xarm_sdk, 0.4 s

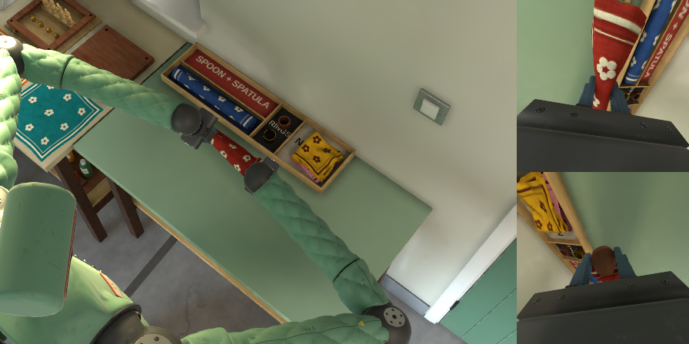R 720 -7 100, 42 28 -87, -90 0 -43, 40. L 721 203 106, 40 0 -92, 92 2 40, 25. Base. Camera 16 -562 1809, 36 30 -88, 64 -77 0
right.set_servo_cartesian([720.0, -6.9, 100.0, -153.5, 14.5, -82.9])
right.set_gripper_position(307)
left.set_servo_cartesian([720.5, 203.2, 106.2, 156.3, 0.5, 91.0])
left.set_gripper_position(194)
base.move(0.0, 0.0, 0.0)

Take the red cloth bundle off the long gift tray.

right.set_servo_cartesian([682.6, -37.0, 91.4, -151.4, 14.3, -82.4])
right.set_gripper_position(4)
left.set_servo_cartesian([682.6, 172.5, 98.6, 154.6, 0.4, 90.5])
left.set_gripper_position(164)
base.move(0.1, 0.1, 0.0)
